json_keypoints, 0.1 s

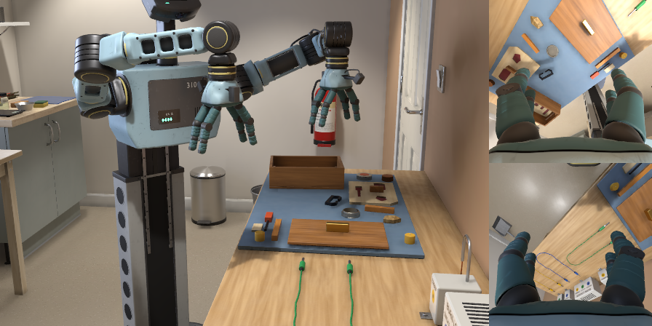R 552 -141 1135, 0 0 -100, 0 100 0, 112, tips 19 -66 131, 19 66 131, -19 66 131, -19 -66 131. L 474 274 1128, 0 0 -100, 0 -100 0, 112, tips 19 66 131, 19 -66 131, -19 -66 131, -19 66 131. Base. Camera 1532 -800 1393, -78 57 -25, 59 81 -1
{"right": {"points": [551.8, -141.2, 1254.7, 551.7, -207.2, 1134.8, 551.8, -75.5, 1134.7], "thumb": [18.6, -65.8, 131.2], "index": [18.6, 65.7, 131.2], "middle": [-18.6, 65.7, 131.2], "ring": [-18.6, -65.7, 131.2]}, "left": {"points": [473.9, 274.6, 1248.4, 473.7, 208.6, 1128.5, 473.6, 340.3, 1128.4], "thumb": [18.6, 66.1, 131.0], "index": [18.6, -66.1, 131.0], "middle": [-18.6, -66.1, 131.0], "ring": [-18.6, 66.1, 131.0]}, "base": [0.0, 0.0, 0.000]}

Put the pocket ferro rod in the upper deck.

{"right": {"points": [551.8, -141.3, 1254.8, 551.7, -207.2, 1134.8, 551.9, -75.5, 1134.8]}, "left": {"points": [471.9, 272.4, 1247.7, 474.2, 213.8, 1127.8, 469.0, 330.7, 1127.7], "thumb": [18.6, 54.1, 131.0], "index": [18.6, -54.1, 131.0], "middle": [-18.6, -54.1, 131.0], "ring": [-18.6, 54.1, 131.0]}}
